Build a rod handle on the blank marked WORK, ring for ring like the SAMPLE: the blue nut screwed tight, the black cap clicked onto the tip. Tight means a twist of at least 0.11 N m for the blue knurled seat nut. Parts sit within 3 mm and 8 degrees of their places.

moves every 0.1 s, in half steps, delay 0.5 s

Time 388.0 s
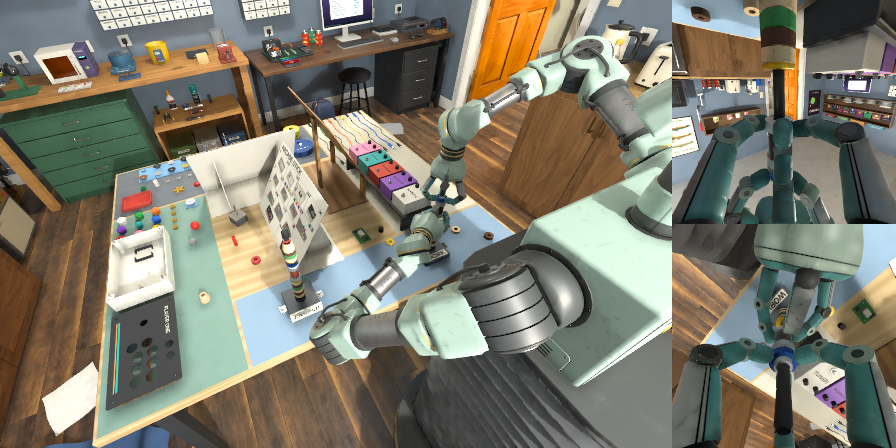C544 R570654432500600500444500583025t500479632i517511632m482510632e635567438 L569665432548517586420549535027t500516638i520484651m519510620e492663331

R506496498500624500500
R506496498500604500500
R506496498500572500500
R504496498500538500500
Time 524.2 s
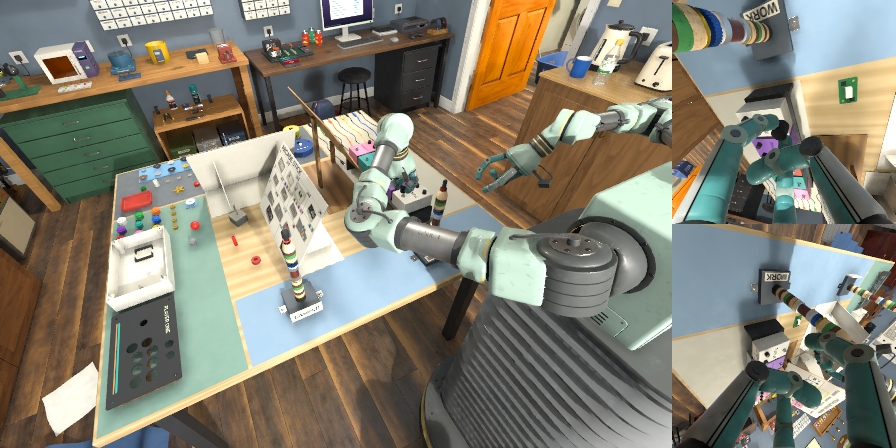C544 R605650441434575500425434500050t500528603i531517647m469517647e713608453 L547653452519596518427526437025t500472603i515493649m484493649e512619378

L561430424
L557454422
L544478433
L531492450
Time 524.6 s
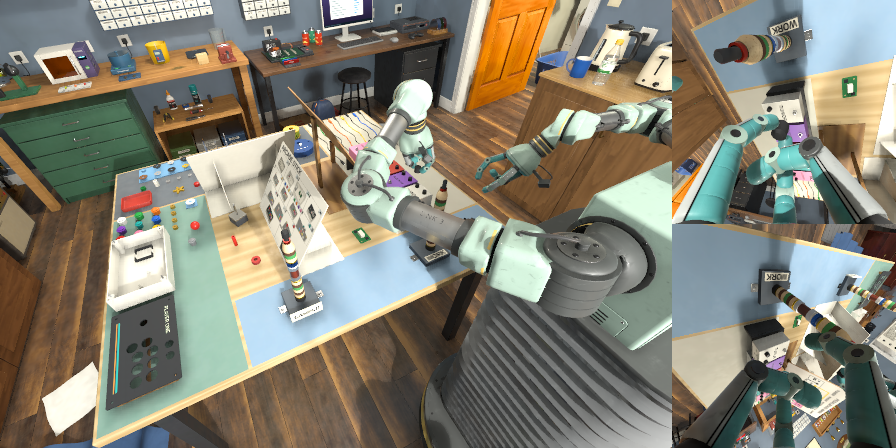C544 R605650441434575500425434500050t500528602i531517647m469517647e713609453 L554634448519596518427526437025t500472603i515493649m484493649e511606380

L520500467
L511502479
L505502488
L504504494
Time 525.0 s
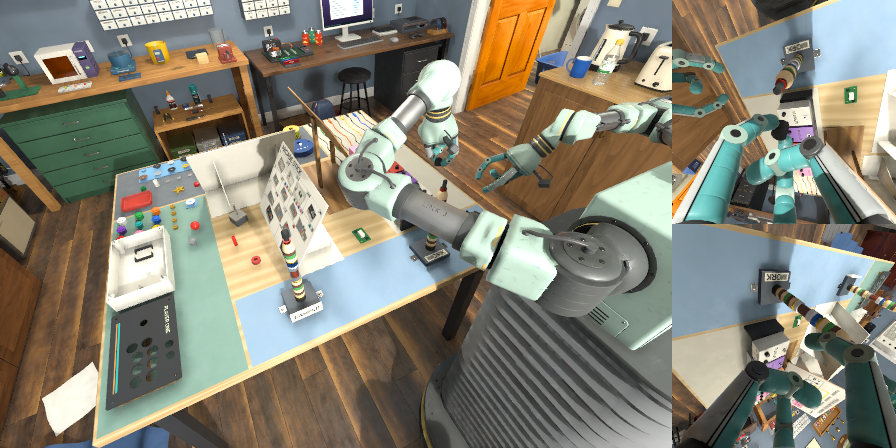C544 R605650441434575500425434500050t500528602i531517647m469517647e713608453 L565623434519596518427526437025t500472603i515493649m484493649e509593377

L502504496
L502504496
L502504498
L500504498
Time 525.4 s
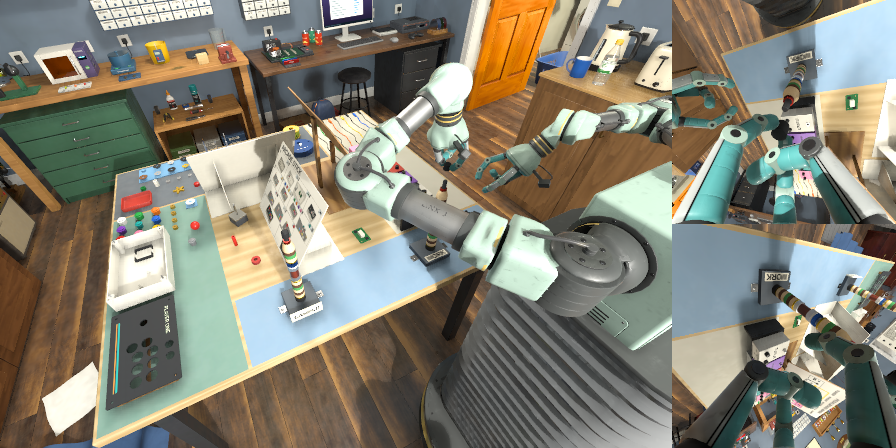C544 R605650441434575500425434500050t500528603i531517647m469517647e713608453 L568623430520596518427526437025t500472603i515493649m484493649e508593376

L500504498
L500504496
hold
hold
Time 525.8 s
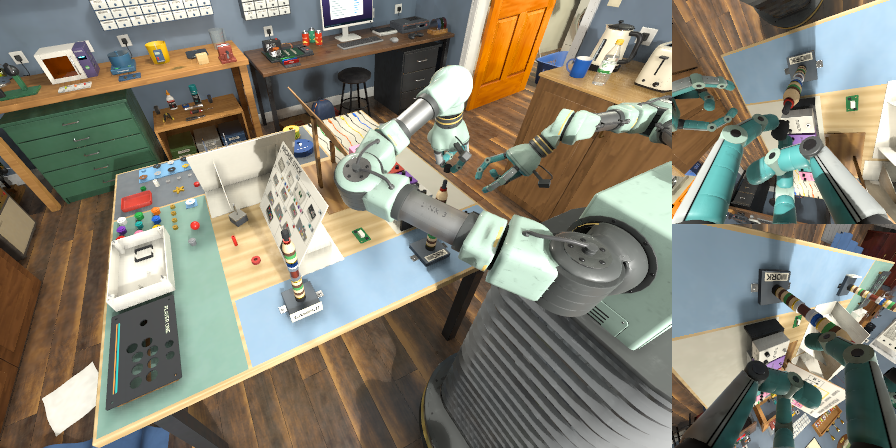C544 R605650441434575500425434500050t500528602i531517647m469517647e713608453 L568624430520596517427526437025t500472603i515493649m484493649e508593376

hold
L502510500
L504524504498502500500
L506532504
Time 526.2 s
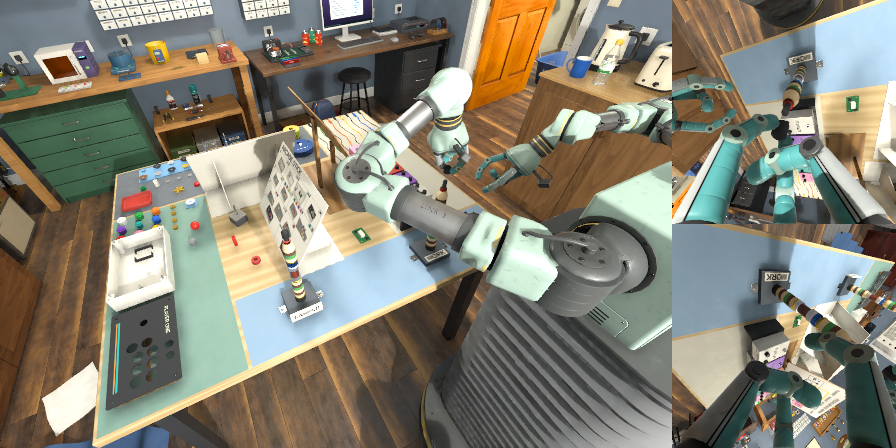C544 R605650441434575500425434500050t500528603i531517647m469517647e713608453 L568625430520596517427526437025t500472603i515493649m484493649e508594376

L506530504e507534512
L504526502
L502522500
L500522498
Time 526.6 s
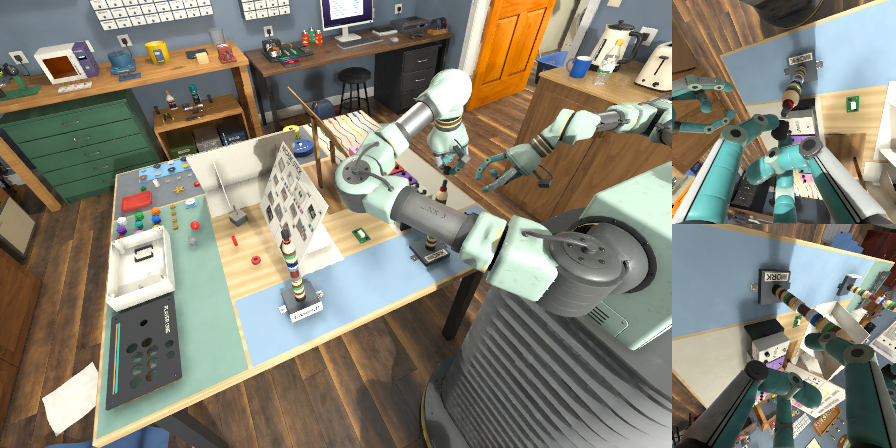C544 R605650441434575500425434500050t500528602i531517647m469517647e713608453 L568626430520596517427526437025t500472603i515493649m484493649e508595375

L500518496
L500514496
hold
hold
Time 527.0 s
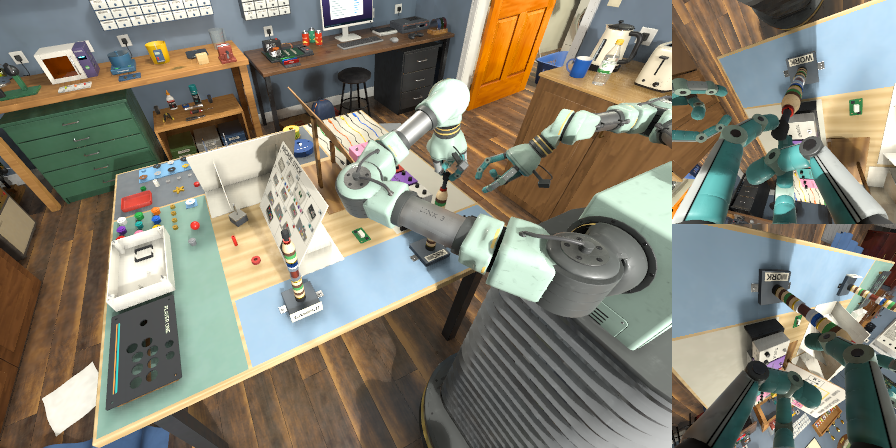C544 R605650441434575500425434500050t500528603i531517647m469517647e713609453 L569632431520597516426526438025t500472603i515493649m484493649e509600377

hold
hold
hold
hold
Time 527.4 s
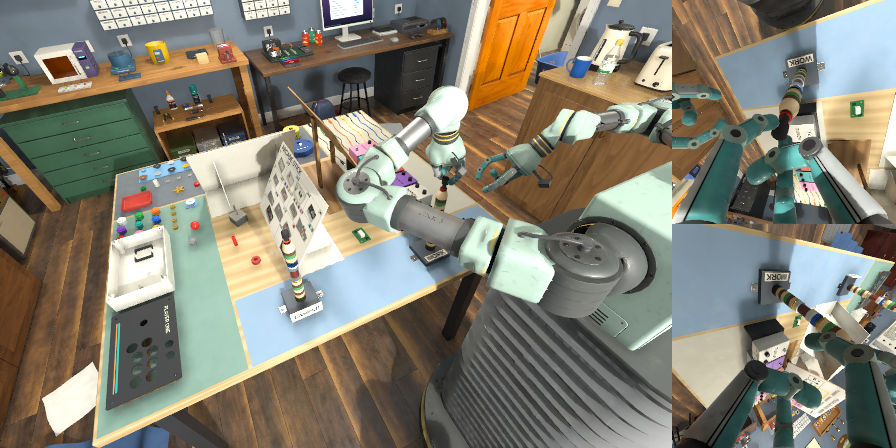C544 R605650441434575500425434500050t500528603i531517647m469517647e713609453 L569635431520597516426526438025t500472603i515493649m485493649e509603376

hold
L500498498
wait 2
Li504498500m496498500
hold
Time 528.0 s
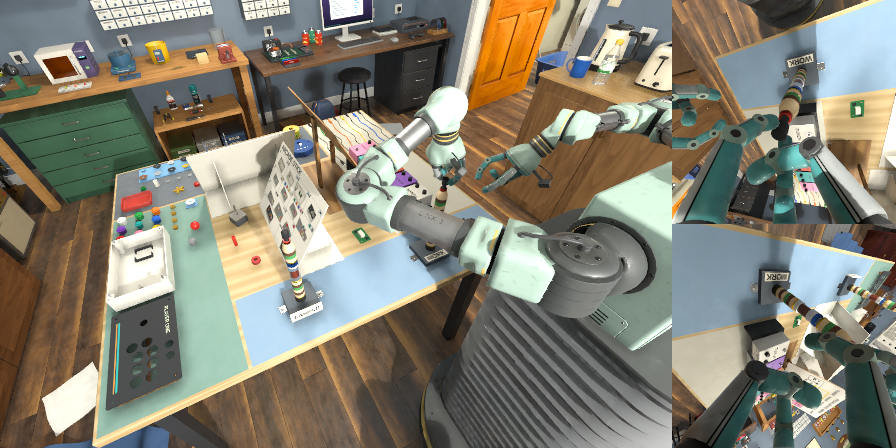C544 R605650441434575500425434500050t500528602i531517647m469517647e713609453 L569635431520597516426526438025t500472603i515493649m485493649e509603376

hold
Li504497500m496497500
Li503497499m497497499
Li503496499m497497499
Li503497499m497497499
Li503497499m497497499
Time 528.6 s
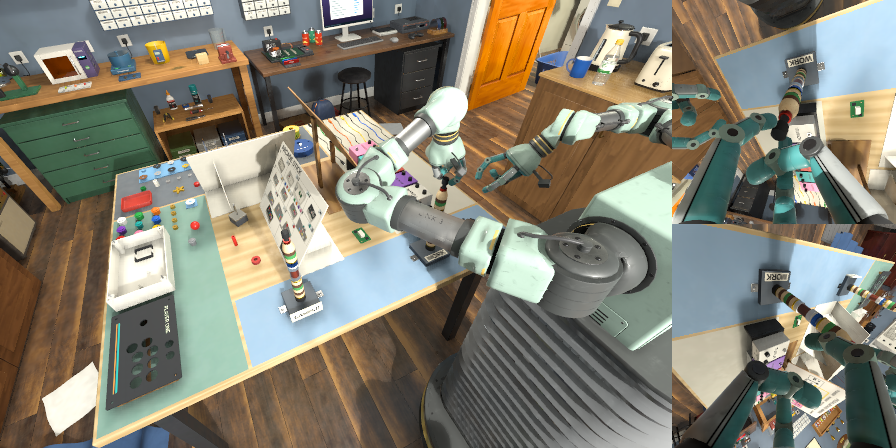C544 R605650441434575500425434500050t500528602i531517647m469517647e713609453 L569635431520597516426526438030t500472603i519492649m481491649e509603376

Li503498499
hold
Li501499499
hold
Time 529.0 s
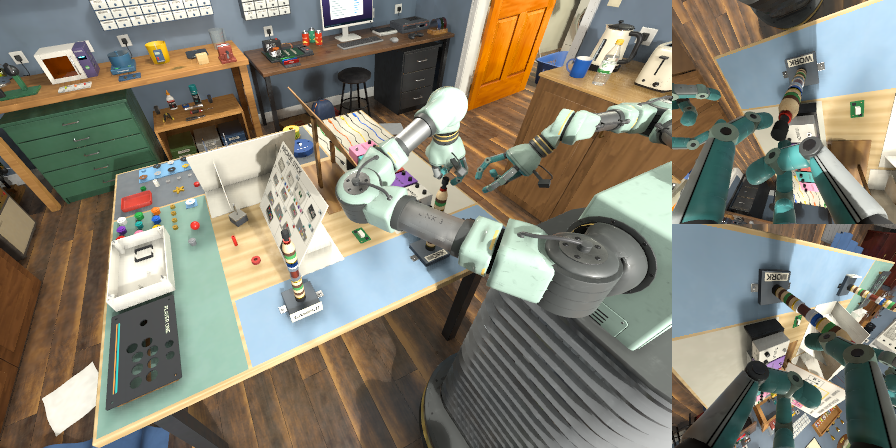C544 R605650441434575500425434500050t500528603i531517647m469517647e713609453 L569635431520597516426526438036t500472603i522488648m478488648e509603376

hold
L500488498
L500476498
L500468498
L502470500
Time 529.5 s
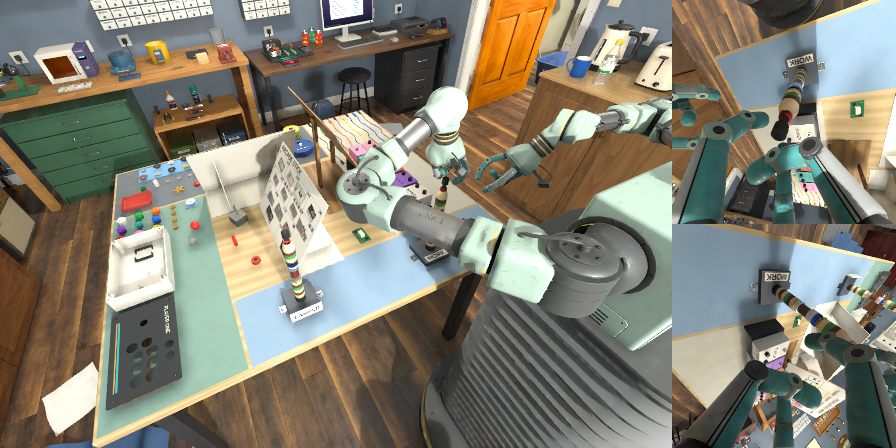C544 R605650441434575500425434500050t500528603i531517647m469517647e713609453 L569635431520597516426526438040t500472603i524486647m476486647e509603376

L502480500
L502488498
hold
hold
hold
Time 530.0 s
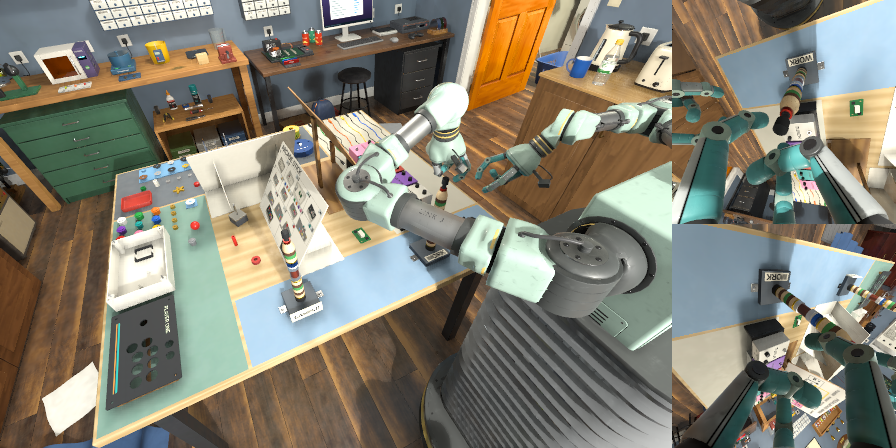C544 R605650441434575500425434500050t500528602i531517647m469517647e713609453 L569632431520597516426526438040t500472603i525486647m476486647e509599377

Li492505502m508505502
hold
Li492505501m508505501
L500498498i490506499m512507498
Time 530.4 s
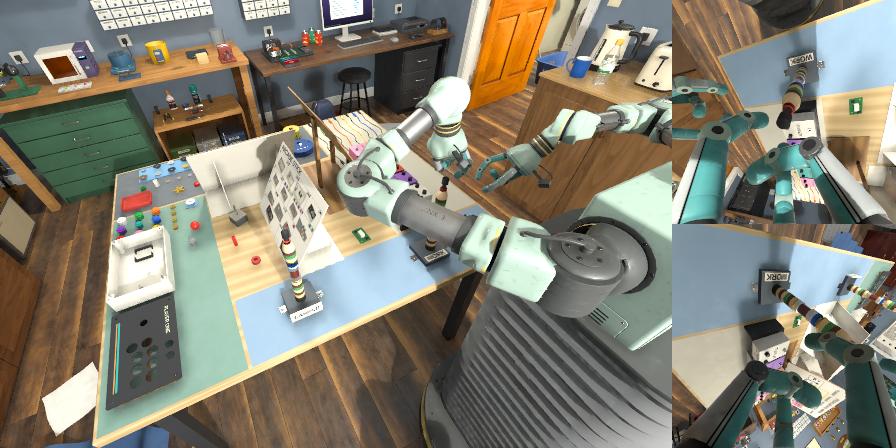C544 R605650441434575500425434500050t500528603i531517647m469517647e713609453 L569630431520597516426526438041t500472603i525486647m476486647e509598377

Li489506498m510506497
hold
hold
hold
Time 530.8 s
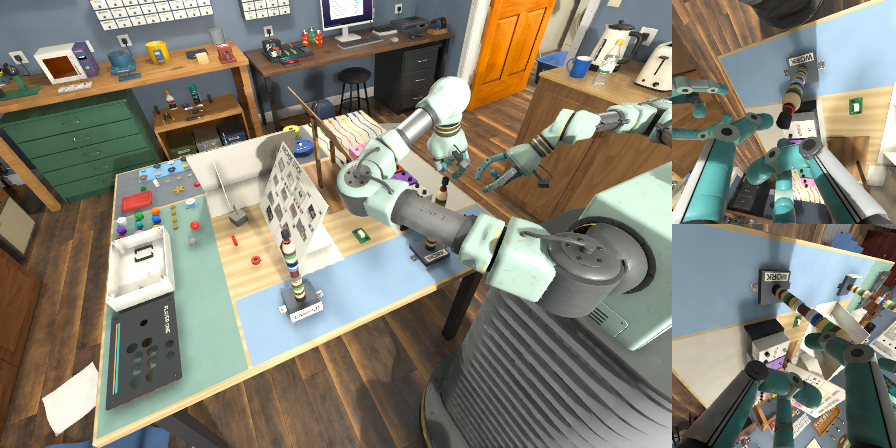C544 R605650441434575500425434500050t500528602i531517647m469517647e713609453 L569630431520597516426526438031t500472603i519489649m482490649e509598377

hold
L502502498t500500499m501500500
L502508498t500500498
L502512498
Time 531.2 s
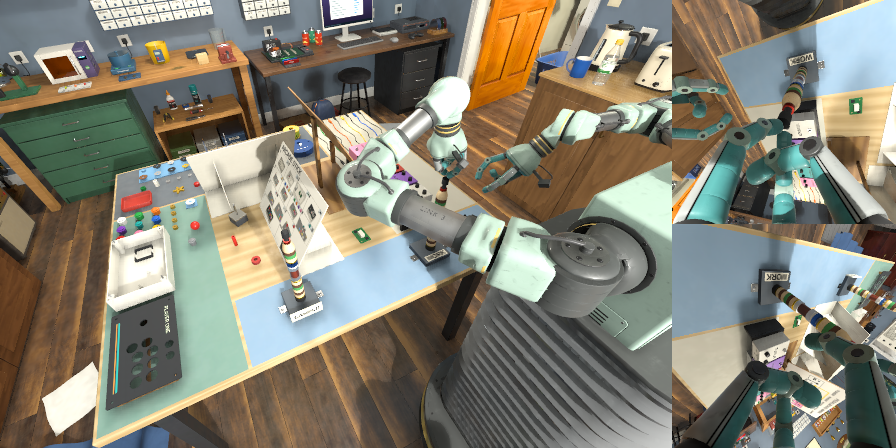C544 R605650441434575500425434500050t500528603i531517647m469517647e713609453 L569630431520597516426526438015t500472603i508496647m492496647e509598377

L500512496
L498512496
L498514498t500500501
L498516498m502501499
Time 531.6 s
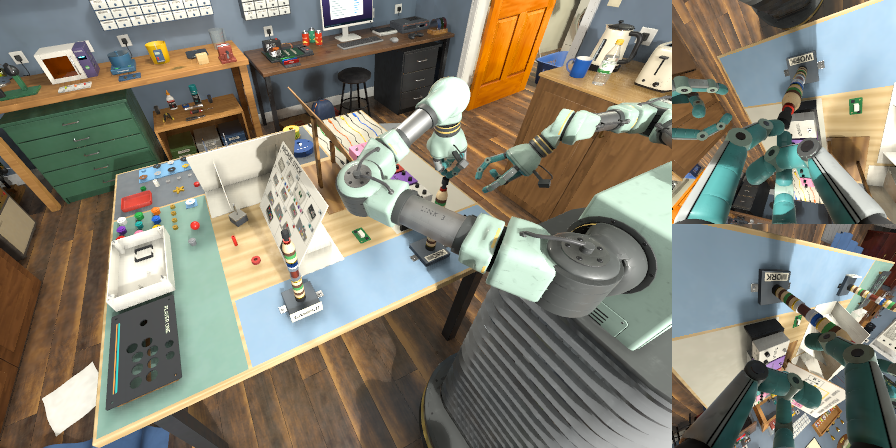C544 R605650441434575500425434500050t500528602i531517647m469517647e713609453 L569631431520597516426526438014t500472602i507496647m492496647e509598377

L500516498t500500502i500501501m503501499
L500518500t500500501i500502501m504502499
Lm505502499
L498518500t500500498i501502502m506502498
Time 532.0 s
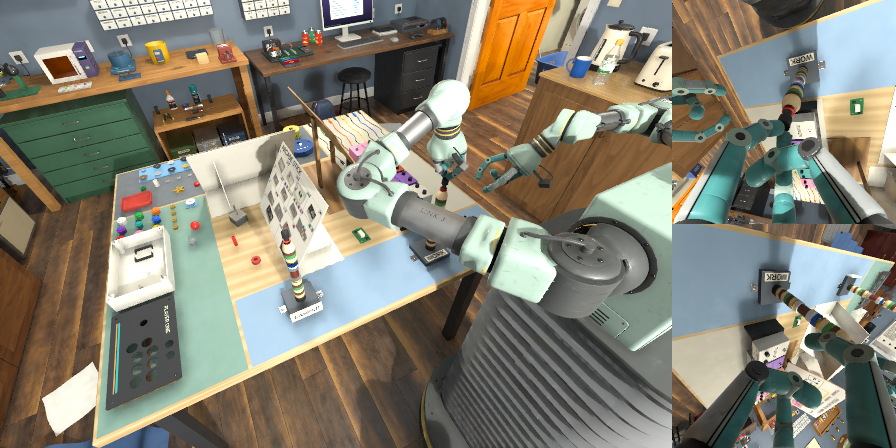C544 R606650441434575500425434500050t500528603i531517647m469517647e713609453 L569632431520597517426526438014t500472601i507496646m492496647e509600377

L496518498
L498520496
hold
L500520498i500500499m501500499
Lt500500501m502500498
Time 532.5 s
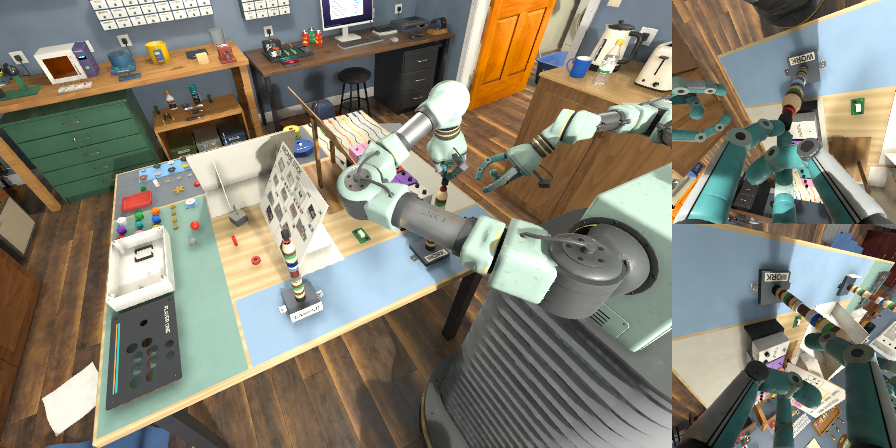C544 R606650441434575500425434500050t500528603i531517647m469517647e713609453 L569632431521596517426527438014t500472601i507496647m493496647e509600377

L500516498t500500502i501500500
L500512498m503500498
L500508498i500501502m504501499
L500504498i498502502m505501499
L498500498
L498498498t500500497i500500501m501501500
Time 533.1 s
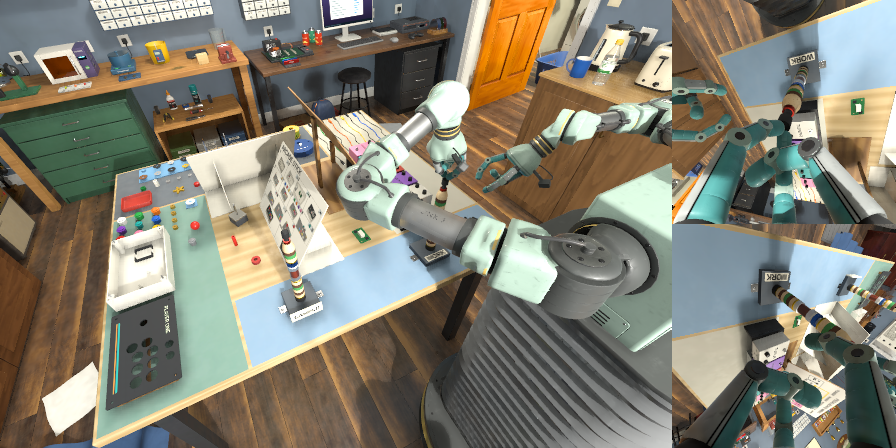C544 R605650441434575500425434500050t500528603i531517647m469517647e713609453 L569632431521596517426527438015t500472601i507496646m492496646e509600376

L498494498t500501498i501500500e504502506
L500490498i501500499
L502488498t500500501i500500498
L502490496i499500499
